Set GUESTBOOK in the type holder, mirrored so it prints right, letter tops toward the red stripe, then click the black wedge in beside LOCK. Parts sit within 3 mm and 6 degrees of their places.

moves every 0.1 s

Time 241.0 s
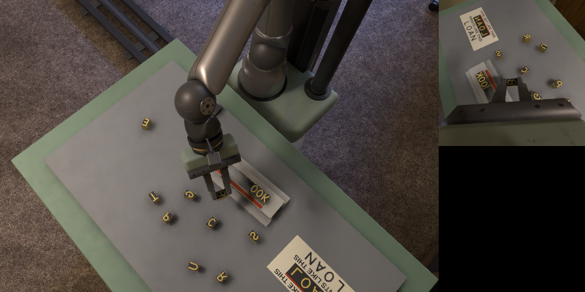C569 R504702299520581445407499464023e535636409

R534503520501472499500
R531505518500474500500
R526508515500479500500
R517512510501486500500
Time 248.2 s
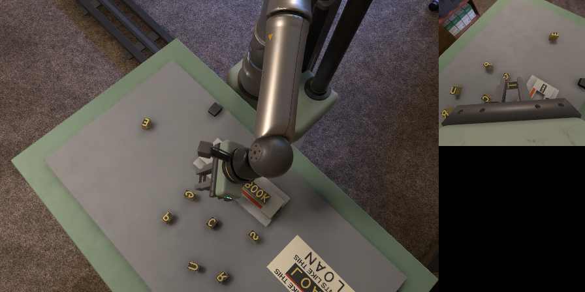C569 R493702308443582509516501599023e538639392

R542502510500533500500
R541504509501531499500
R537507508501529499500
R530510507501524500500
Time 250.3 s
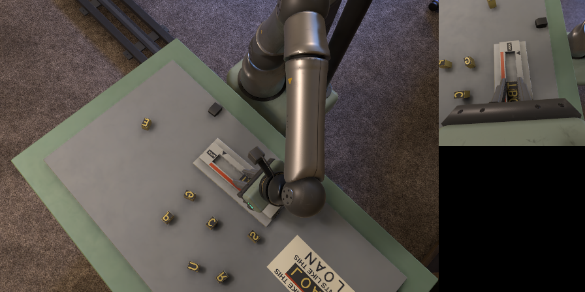C569 R515714313457581539567500574023e543644377

R501501499500500500511
hold
R500501500
hold
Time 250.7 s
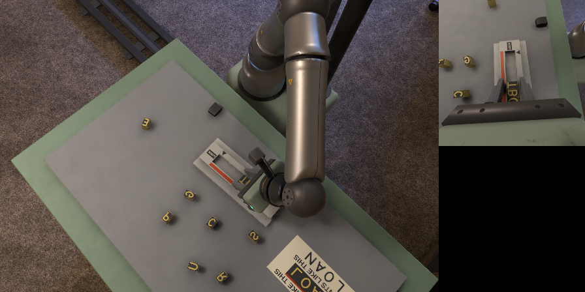C569 R515714312457581539567500574034e543644377

R500495500
R500488499500498500500
R501483494500492500500
R503481487500483500500
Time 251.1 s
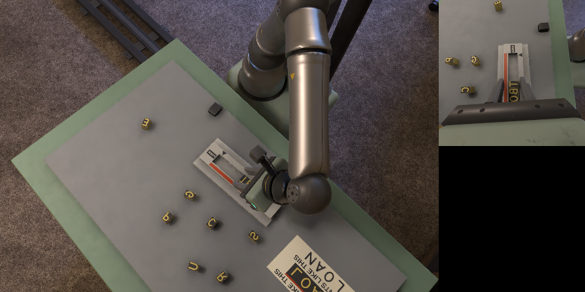C569 R516708310454582535560500580034e543643378

R504483481500475500500
R504489477500470500500
R504494475500467500500
R504496474500466500500
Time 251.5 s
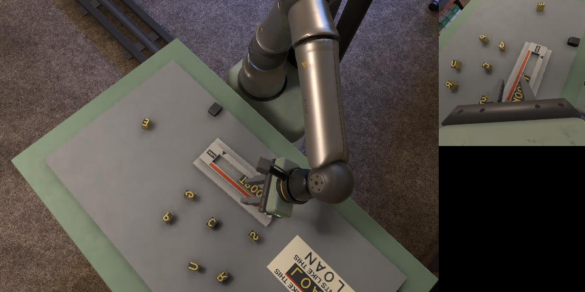C569 R518704300443582510518500598034e544642382

R504498474500466500500
R505500474500466500500
R505502475500467500500
R505503474499466500500
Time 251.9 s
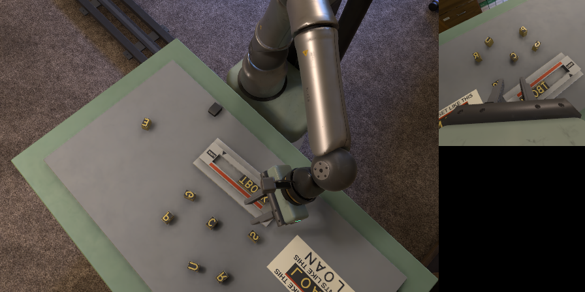C569 R520704288445582481466499594034e542640387

R504506475499467500500
R504508478500470500500
R504512482500476500500
R502515488500484499500
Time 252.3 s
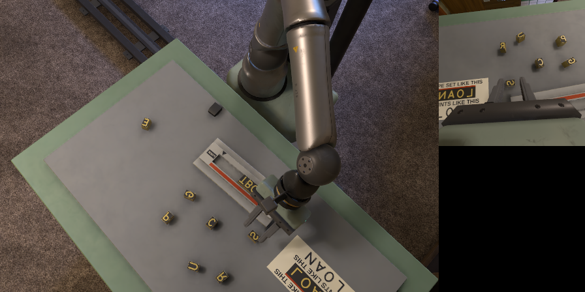C569 R521708280456581462433499575034e541639390

R501513494500492499500
R501506498500497500500
hold
hold
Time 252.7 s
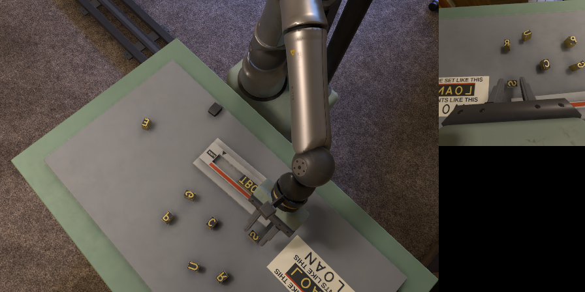C569 R522711279460582459428500569034e540639390

R500506500
R500511500499500500500
R500511500
R500508501
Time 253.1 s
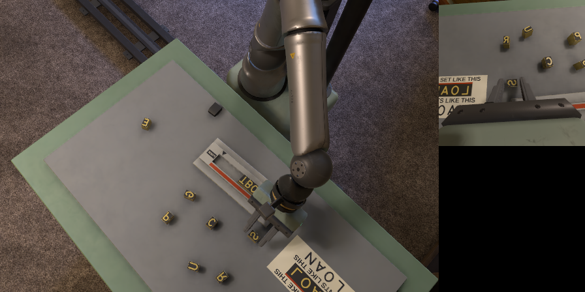C569 R522715279460581458428500569034e540639389

R500505500
hold
hold
hold
R500500500500500500466
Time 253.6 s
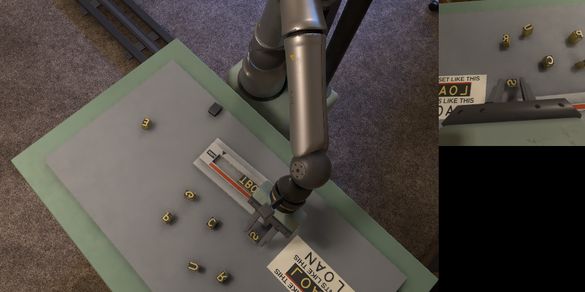C569 R522716279460581458428500569034e540640389

hold
hold
hold
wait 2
R500494500
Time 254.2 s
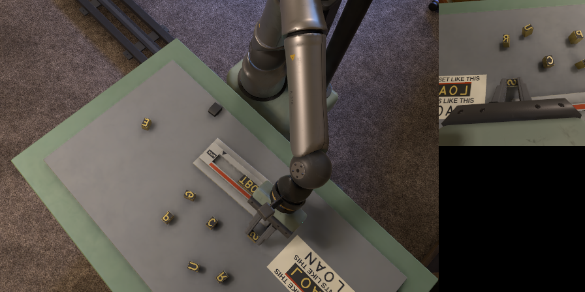C569 R522716279460581458428500569023e540640389

R500485501500499500500
R499477505500493500500
R497474513500484500500
R495477519500477500500
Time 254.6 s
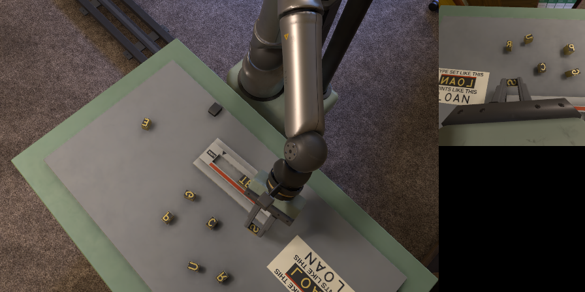C569 R521706282468581452417500556023e539638397

R495485521500474500500
R495492520500473500500
R495495519500474500500
R495497518501475500500
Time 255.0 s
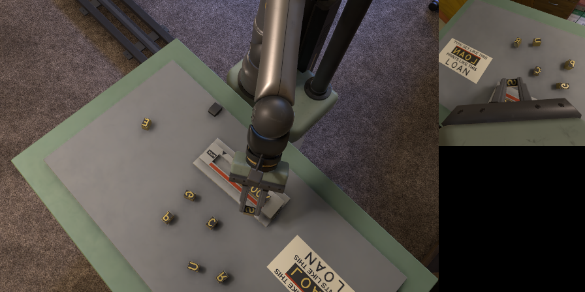C569 R519703290486581443403500524023e538636411

R496498519501476500500
R496499520500475500500
R496500520500472500500
R495502522500470500500
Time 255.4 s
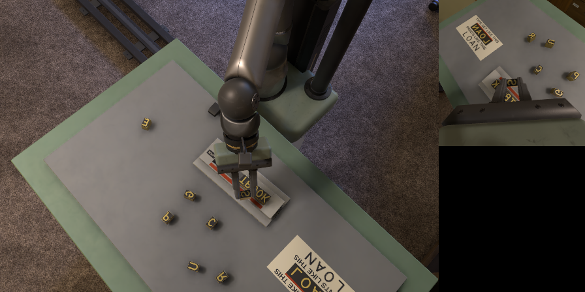C569 R517702299509581443401501485023e537636417

R495502524500467500500
R495502525500467501500
R495505523500469501500
R495508520500473500500
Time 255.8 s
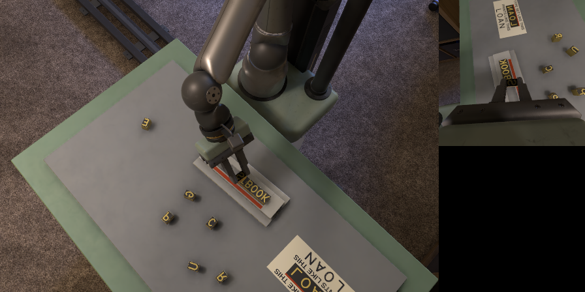C569 R514704311537581455422500437023e535636416

R496511514500481500500
R498510509500489500500
R500505504500495500500
hold
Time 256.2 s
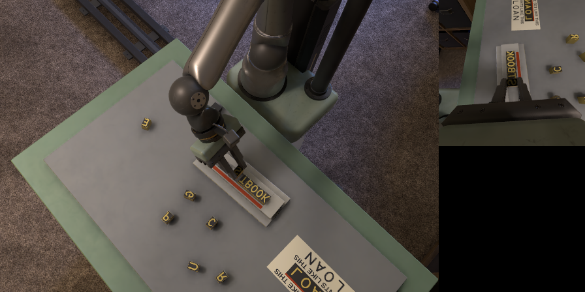C569 R514707314543581461433500426023e534636411

hold
hold
R500505499
R500511499
R500512500
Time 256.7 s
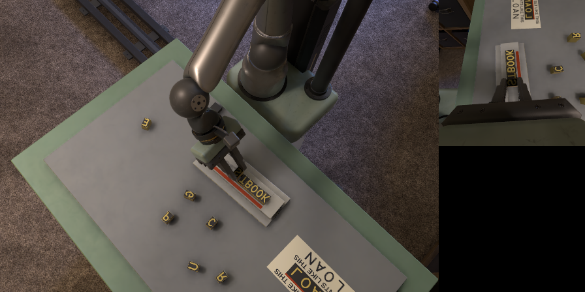C569 R514709314543581461433500426023e534636410

R500509500
R500507500
R500507500
R501505499
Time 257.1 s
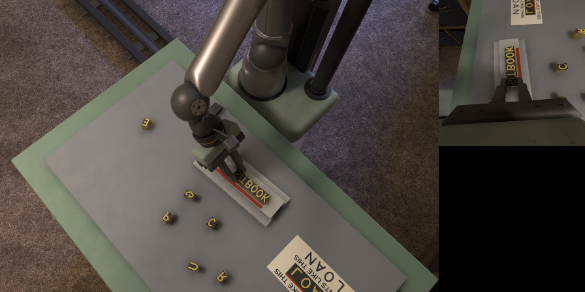C569 R514713314543581461433500426023e534636409

R501502498
R501500499
hold
hold
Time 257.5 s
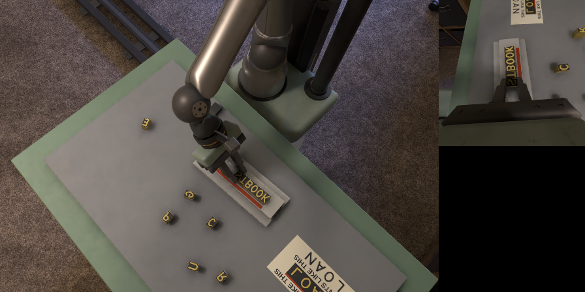C569 R514714313543581461433500426023e534636409

R500500500500500500511
hold
hold
hold
R499496500500501500500
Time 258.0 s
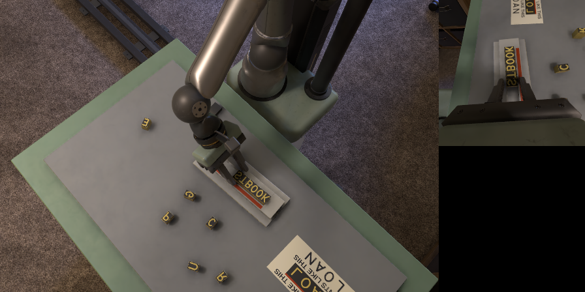C569 R514714313543581461433500426034e534636409

R499488500500502500500
R494482502500508501500
R486481504501518501500e500500525
R478484506500526500500e500501531
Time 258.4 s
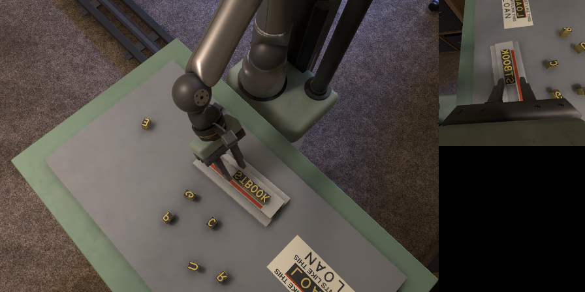C569 R511707314536582455423500437034e534636416

R474490508500532500500e502501533
R471494511501535500500
R471496512501536500500
R471498512501536500500
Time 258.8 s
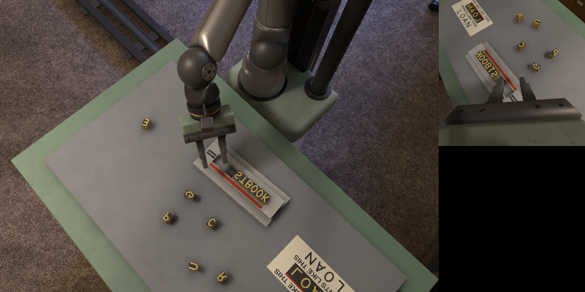C569 R498704319510582444401500483034e536637428

R471500513500536500500
R471501514500535500500
R472500515501535500500
R472500516501536500500
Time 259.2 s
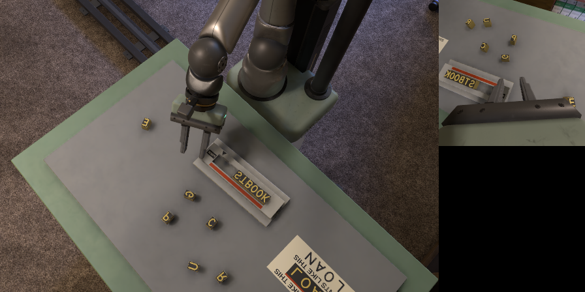C569 R486704325480583447407500536034e543637432

R472500517501536500500
R473500518501536499500
R474500519500536499500
R474500520500536500500
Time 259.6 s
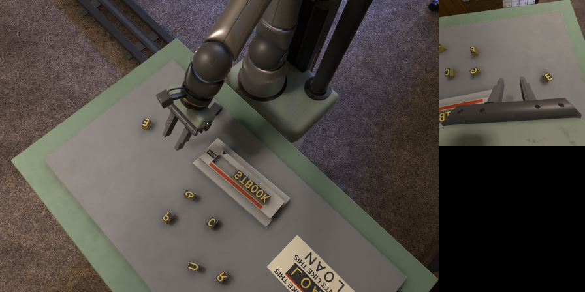C569 R474704333456583466440500580034e549637426

R475501520500536500500
R476502520500536499500
R477503521500536499500
R479506521500535500500
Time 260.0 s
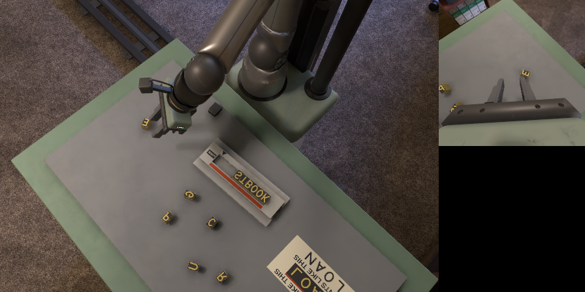C569 R463704342446584495491500600034e545636418

R482508519500532500500
R486512516500526499500
R491516511500517500500
R495512506500509500500
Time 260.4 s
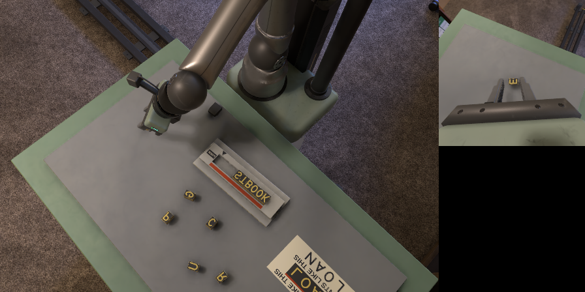C569 R456710349448584516529500596034e538636411

R498506502500504500500
hold
hold
hold
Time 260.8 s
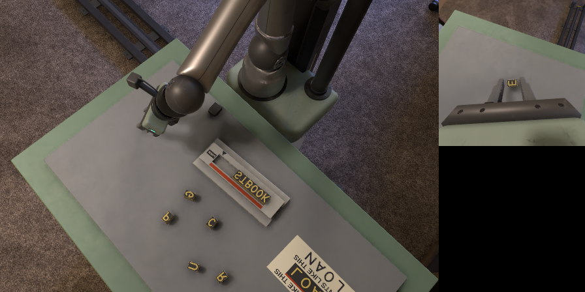C569 R456711350449584518533500594034e536636410

R501506499
R501511499500499500500
R500511500
R500508500
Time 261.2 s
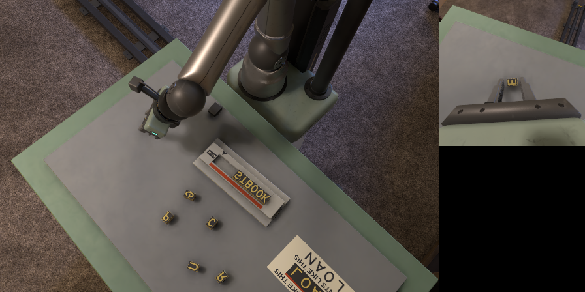C569 R456715350448584517532500595034e536636409

R500505500
hold
hold
hold
R500499500500500500466
